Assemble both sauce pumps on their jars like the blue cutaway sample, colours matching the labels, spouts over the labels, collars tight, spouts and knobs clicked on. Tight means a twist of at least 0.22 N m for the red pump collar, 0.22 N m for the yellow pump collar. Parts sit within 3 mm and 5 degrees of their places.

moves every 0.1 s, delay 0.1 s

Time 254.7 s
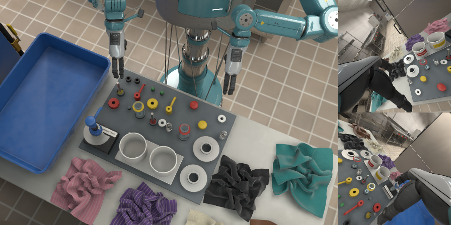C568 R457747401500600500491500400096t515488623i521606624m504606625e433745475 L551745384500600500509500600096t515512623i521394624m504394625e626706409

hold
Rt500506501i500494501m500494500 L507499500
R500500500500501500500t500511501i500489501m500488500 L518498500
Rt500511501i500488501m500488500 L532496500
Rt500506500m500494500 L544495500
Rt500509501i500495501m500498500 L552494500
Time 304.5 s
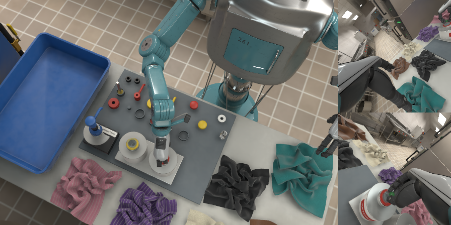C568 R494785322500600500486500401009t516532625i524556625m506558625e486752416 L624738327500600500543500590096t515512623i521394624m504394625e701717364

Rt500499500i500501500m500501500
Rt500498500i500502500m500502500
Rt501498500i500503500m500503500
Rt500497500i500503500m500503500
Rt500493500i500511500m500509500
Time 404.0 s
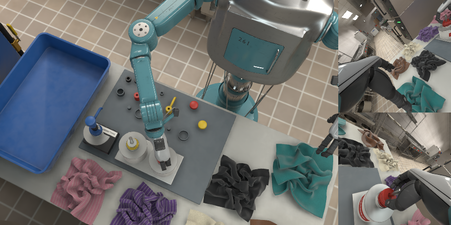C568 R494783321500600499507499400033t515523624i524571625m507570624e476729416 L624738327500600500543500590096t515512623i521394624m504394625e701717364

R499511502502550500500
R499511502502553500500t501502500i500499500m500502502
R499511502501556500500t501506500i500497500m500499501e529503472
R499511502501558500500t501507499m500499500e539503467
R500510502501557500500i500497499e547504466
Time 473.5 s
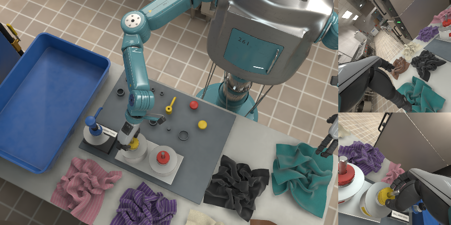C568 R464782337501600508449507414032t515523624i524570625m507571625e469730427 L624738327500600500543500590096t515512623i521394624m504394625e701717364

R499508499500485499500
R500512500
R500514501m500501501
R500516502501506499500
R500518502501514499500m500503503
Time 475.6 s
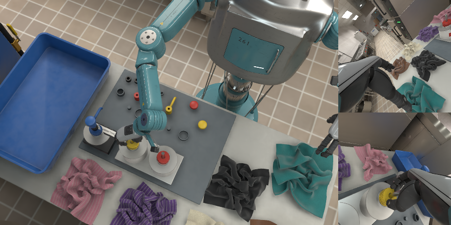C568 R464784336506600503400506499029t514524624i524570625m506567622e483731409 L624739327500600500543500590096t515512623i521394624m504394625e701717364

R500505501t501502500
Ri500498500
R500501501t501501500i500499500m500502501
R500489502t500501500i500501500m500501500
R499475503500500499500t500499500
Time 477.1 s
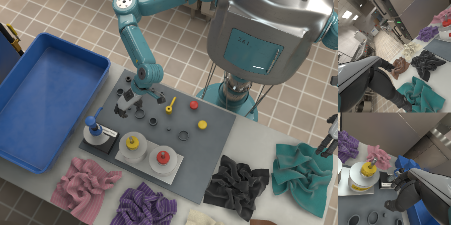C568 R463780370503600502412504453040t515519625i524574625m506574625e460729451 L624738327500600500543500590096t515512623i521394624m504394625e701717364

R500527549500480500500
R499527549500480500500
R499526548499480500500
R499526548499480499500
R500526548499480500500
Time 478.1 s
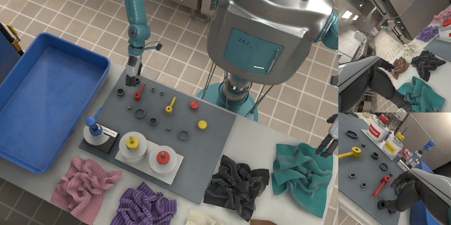C568 R463808418500600501463500407040t515519625i524574625m506574625e467716499 L624738327500600500543500590096t515512623i521394624m504394625e701717364

R500508509
R500503502500499500500
hold
hold
hold
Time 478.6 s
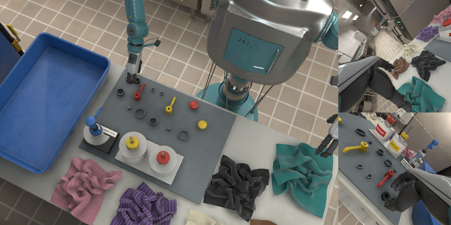C568 R463810420500600501466501406040t515519625i524574625m506574625e468716499 L624738327500600500543500590096t515512623i521394624m504394625e701717364

hold
hold
R501500499
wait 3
R500508500
R501516500499500500500
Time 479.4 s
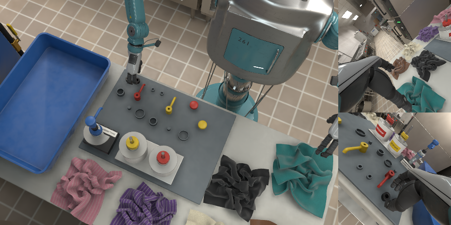C568 R463811420501600501466501406040t515519625i524574625m506574625e467717499 L624738327500600500543500590096t515512623i521394624m504394625e701717364

R500518500
R500516500
R500510500
hold
hold
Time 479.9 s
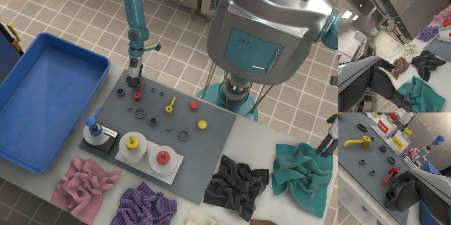C568 R463817420500600500466500406040t515519625i524574625m506574625e466720496 L624738327500600500543500590096t515512623i521394624m504394625e701717364

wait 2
Rt501504499i500498500m500498500
Rt501510499i500492500m500492500
Rt500513500i500489500m500489500
Ri500488500m500489500
Rt500499500i500499500m500499500
Rt501502498i499499499m500500499
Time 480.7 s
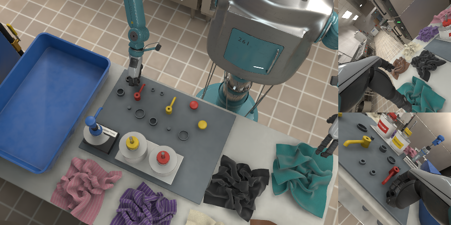C568 R463817420500600500466500406020t515529625i524564626m506564626e466720496 L624738327500600500543500590096t515512623i521394624m504394625e701717364

Rt501508497i499498498m500498498
Rt501509498
R500499500i500496499m500496499
R501490499
R501480496i499495499
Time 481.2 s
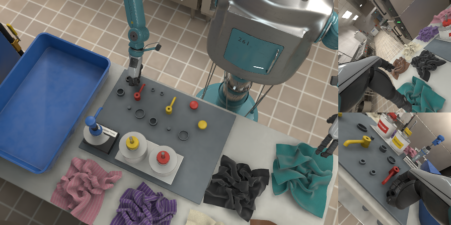C568 R463817420500600500466500406019t515531624i524565625m507565625e466719497 L624739327500600500543500590096t515512623i521394624m504394625e701717364

R504470485t500508498m500495499
R508464473i499495499
R513467461
R516472453
R516475449
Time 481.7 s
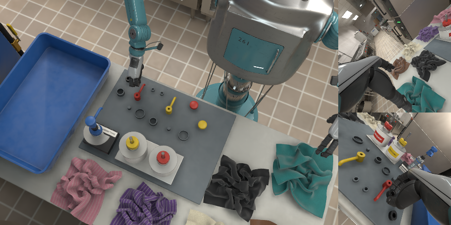C568 R467801407500600500466500406019t515530624i524564625m507564625e464720492 L624738327500600500543500590096t515512623i521394624m504394625e701717364

R516475449
R516475449e489513456
R516475449
R515475449
R516476450
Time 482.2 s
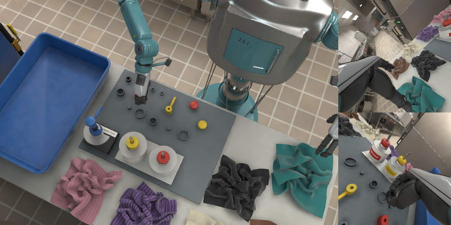C568 R476788380500600500466500406019t515530624i524564625m507564625e459728469 L624739327500600500543500590096t515512623i521394624m504394625e701717363

R516476450
R516476450500499501500
R516475449
R516475449
R516475450
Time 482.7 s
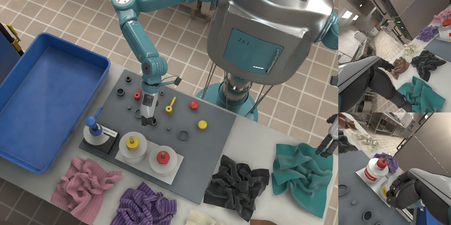C568 R484775354500600501467501406019t515530624i524564625m507564625e463728441 L624738327500600500543500590096t515512623i521394624m504394625e701717363

R516476450
R516479449
R516483451e526489456
R513489460
R509495472
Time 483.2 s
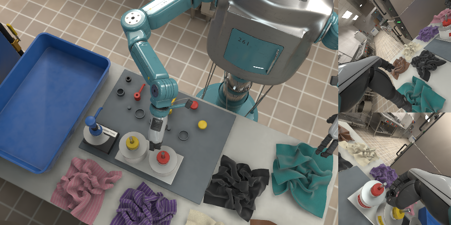C568 R492764328500600501467501406019t515530624i524564625m507564625e475723417 L624738327500600500543500590096t515512623i521394624m504394625e701717363

R504503486
R501506495
R499506499
hold
hold
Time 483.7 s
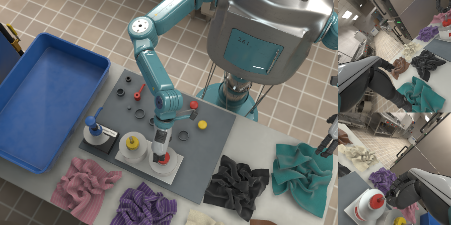C568 R494766322500600500467500406019t515530624i524564625m507564625e477724414 L624738327500600500543500590096t515512623i521394624m504394625e701717363

hold
R501504501
R502509502
R501512502
R500515501
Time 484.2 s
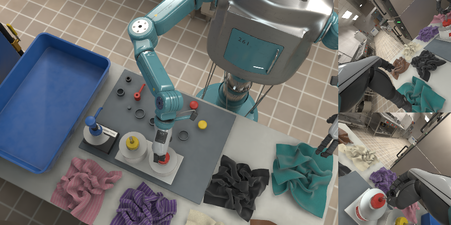C568 R494769322500600500467500406019t515530624i524564625m507564625e477726414 L624739327500600500543500590096t515512623i521394624m504394625e701717364

R500521500
R500528500
R500528500
R500524500
R500514500
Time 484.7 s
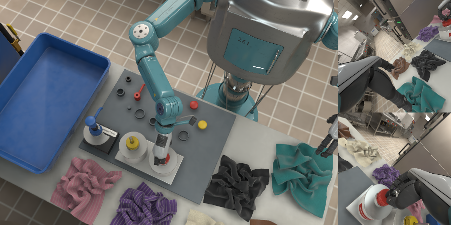C568 R494781322500600500467500406019t515530624i524564625m507564625e478732415 L624739327500600500543500590096t515512623i521394624m504394625e701717364

hold
hold
Rt501506498i500497499m499496498
Rt500502500i500499500m500499500
Rt500499500i500501500m500501500
Rt500499500i500502500m501502500
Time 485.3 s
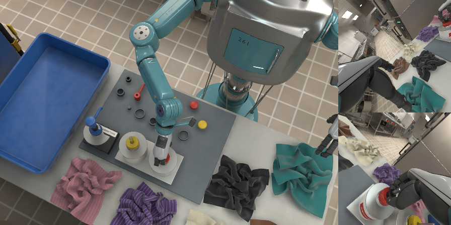C568 R494783323500600500467500406020t515529624i524564625m506564625e478733415 L624738327500600500543500590096t515512623i521394624m504394625e701717364

Rt500499500i500502500m500502500
Rt500498500i500503500m500503500
Rt500494500i500506500m500506500
Rt500492500i500507500m500508500
hold
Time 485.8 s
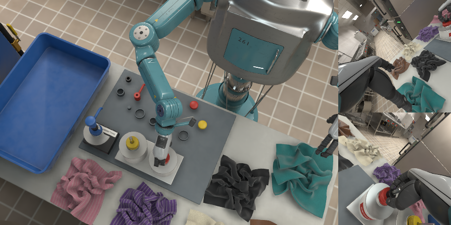C568 R494783323500600500467500406030t515525624i524570625m507569625e478733415 L624739327500600500543500590096t515512623i521394624m504394625e701717364

Ri500503500
hold
hold
R500498500
R500490500
R499479501e497486500
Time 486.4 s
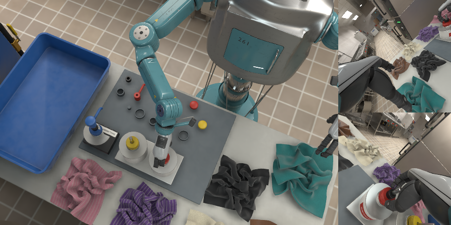C568 R494782323500600500467500406039t515520624i524574625m507574625e478732415 L624739327500600500543500590096t515512623i521394624m504394625e701717364

R498466505
R495460512
R490470525500501500500
R484487537
R480505546500501500500
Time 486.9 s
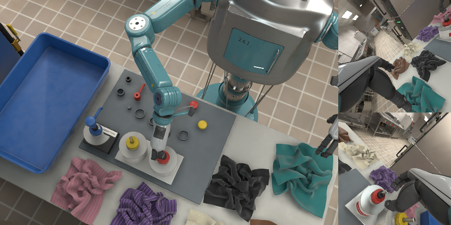C568 R491767330499600500466499406039t515520624i524574625m507574625e470725423 L624739327500600500543500590096t515512623i521394624m504394625e701717364

R479517549501502499500
R480524550501502499500
R480525550e483504551
R479525550501501500500
R479524549501502500500
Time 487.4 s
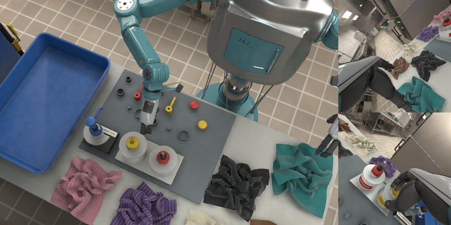C568 R480776356500600499464499407039t515520624i524574625m507574625e460728450 L624738327500600500543500590096t515512623i521394624m504394625e701717364

R480525549
R480525549500501499500
R479524550500501499500
R479524550500502500500
R480524549
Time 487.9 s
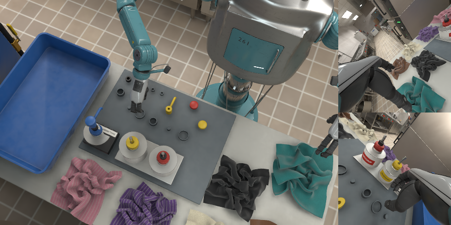C568 R469790384500600499461499408039t515520624i524574625m507574625e460726477 L624738327500600500543500590096t515512623i521394624m504394625e701717364

R480525549501502500500
R479525549
R479524549500501500500
R479524548500501500500
R481523546500502500500
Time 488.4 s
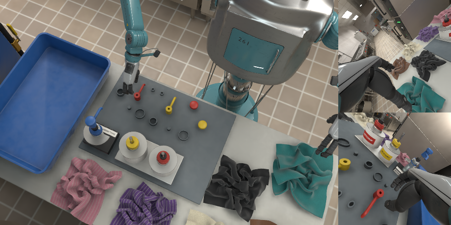C568 R459802408500600500459499409039t515520624i524574625m507574625e466718496 L624738327500600500543500590096t515512623i521394624m504394625e701717364

R485520537
R489515525
R495508513
hold
R500500500
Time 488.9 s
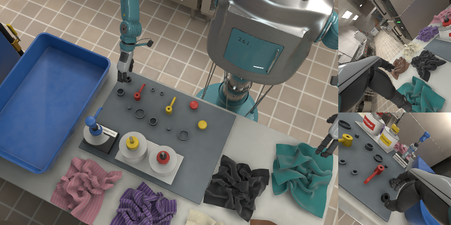C568 R453809422500600500458499409039t515520624i524574625m507574625e468715500 L624738327500600500543500590096t515512623i521394624m504394625e701717364

hold
hold
hold
R500509499
R500517499500500499500
R500520499
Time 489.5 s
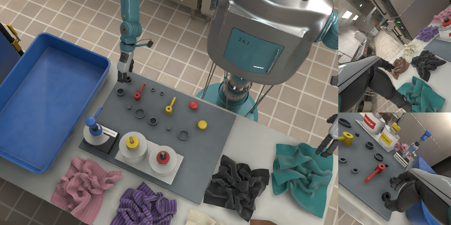C568 R453813422500600500458500409039t515520624i524574625m507574625e467717498 L624738327500600500543500590096t515512623i521394624m504394625e701717364

R500518500
R500511500
R500504500
hold
hold
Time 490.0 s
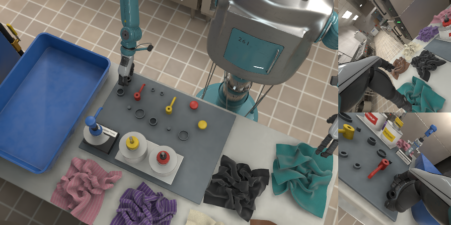C568 R453818422501600500458500409039t515520624i524574625m507574625e466720496 L624738327500600500543500590096t515512623i521394624m504394625e701717364

Rt500503500i500498500m500497500
Rt500509500i500492500m500492500
Rt500512500i500489500m500488500
Rt500511500i500489500m500488500
Rt500501500i500499500m500499500
Rt500504498i499500499m499499498
Rt501509497i499499499m499497498
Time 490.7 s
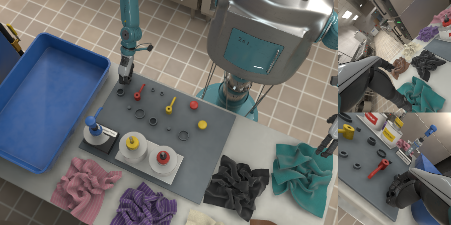C568 R453818422500600500458500409021t515528625i524564625m507565626e466720496 L624739327500600500543500590096t515512623i521394624m504394625e701717364

Ri499497499
R500498500i500496499m500495498
R500490498i499495499
R501481494
R502472483500499500500m500495499
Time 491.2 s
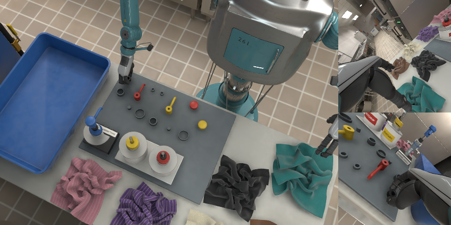C568 R453815421501600500458500409019t515531624i524564625m506564625e466718497 L624738327500600500543500590096t515512623i521394624m504394625e701717364

R504467471500498500500t500506498i500497499m500496499
R506467460500497500500t500505499i500498499m500497499
R506469454500497500500
R506470452500497500500i500498500
R506471452500497500500
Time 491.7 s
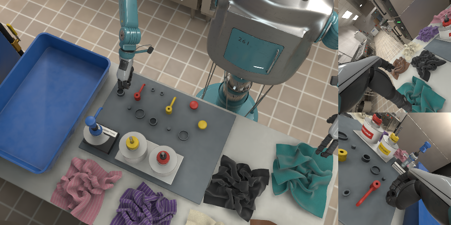C568 R456799403501600500461500408019t515530624i524564625m506564625e463721490 L624739327500600500543500590096t515512623i521394624m504394625e701717364

R507471452500496500500
R507470451500497501500e491510462
R506470451500497501500e492504459
R506470451499497501500e495504457
R506471452499497500500e497502457
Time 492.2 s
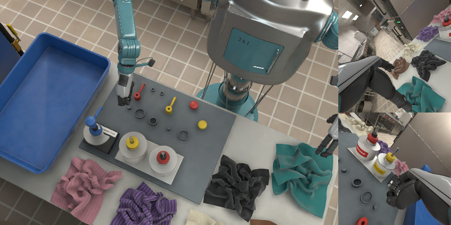C568 R459783377500600500467500406019t515530624i524564625m506564625e459726470 L624739327500600500543500590096t515512623i521394624m504394625e701717364

R506471453500497500500e500501453
R506471452500497500500e503499451
R507471451500497500500e506496452
R507476451499497501500e509494451
R507481452499496501500
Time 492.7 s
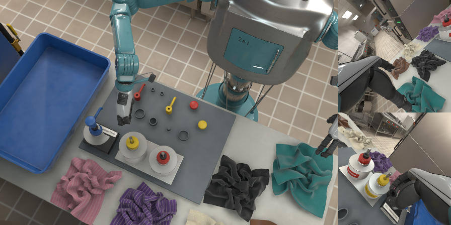C568 R462768352500600500473501404019t515530624i524564625m506564625e461724445 L624739327500600500543500590096t515512623i521394624m504394625e701717364

R505489461t499506499i499497499m500496499
R503495472500498500500t499507498i499496499
R501502485t499509498m500495499
R501506495t500509498
R500506500t501506499i500498500m500496499
